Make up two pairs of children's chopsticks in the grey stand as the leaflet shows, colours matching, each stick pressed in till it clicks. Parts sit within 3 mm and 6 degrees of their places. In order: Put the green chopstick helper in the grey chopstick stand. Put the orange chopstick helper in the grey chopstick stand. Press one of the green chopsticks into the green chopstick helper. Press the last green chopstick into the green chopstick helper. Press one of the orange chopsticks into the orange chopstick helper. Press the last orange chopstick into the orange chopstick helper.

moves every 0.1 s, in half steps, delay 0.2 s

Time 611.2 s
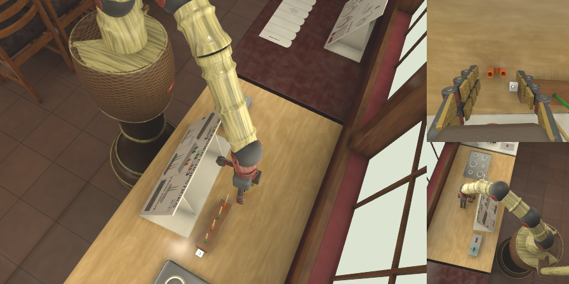C562 R547739329512599495459501409063e493591390

R502528501500500500473
R500510500
R499502504
R499498502498500499500
hold
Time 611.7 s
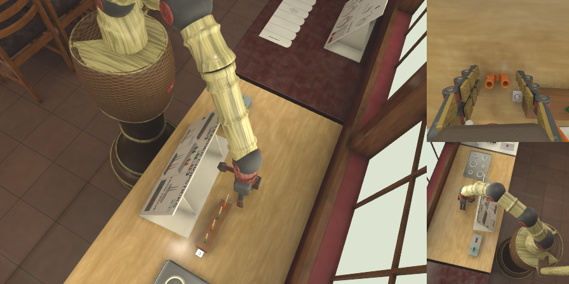C562 R548748329512599496460501409060e496599387

hold
hold
hold
R499496504500500500496
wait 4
R498494506
hold
hold
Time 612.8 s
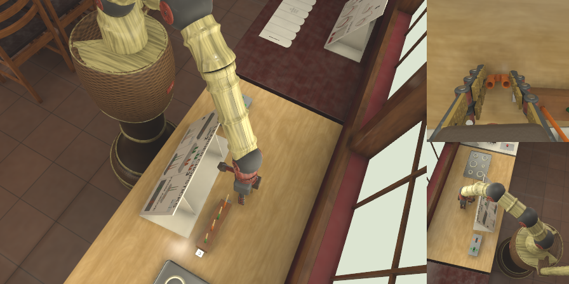C562 R548748329512599495460501409039e497599387

hold
hold
R499472504
R501446509
R507416526
R514410553500502500500
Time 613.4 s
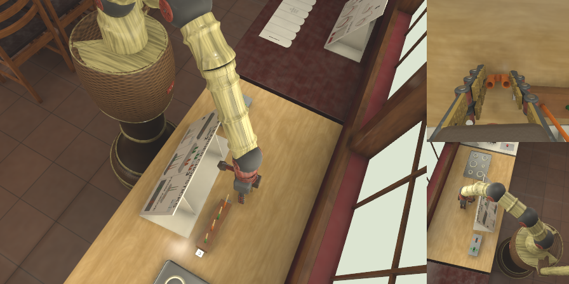C562 R548745329512599495460501409039e496598387

R522416577500504500500e498448561
R528432594e503456565
R530448606502504501500e508464563
R532452607502504501500e512462563
R528464611502504501500e513468561
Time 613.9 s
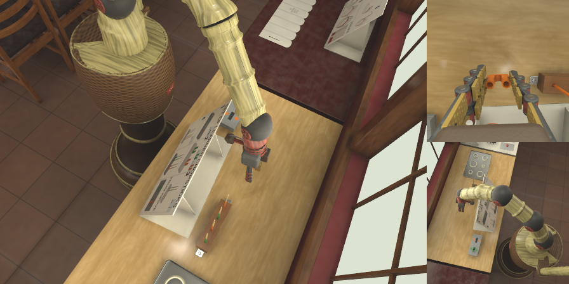C562 R554727345512599494458500409039e494583401

R522472616502504501500e511470560
R514476619e509472561
R505482620503504499500e505474560
R491488619503504499500e499474559
R477494615503504499500e496476556
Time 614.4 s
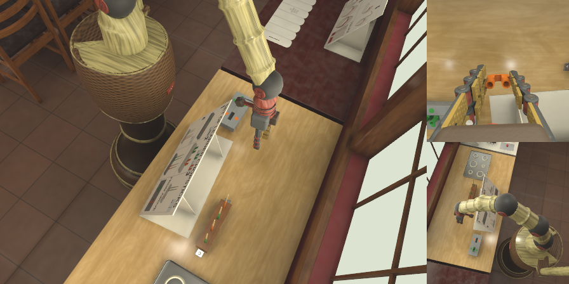C562 R560719373512599493455499411039e495572418

R461504612502504501500e491480552
R449514605e491484546
R437532596502502501500e496494537
R434544582501504498500e503502525
R440558563
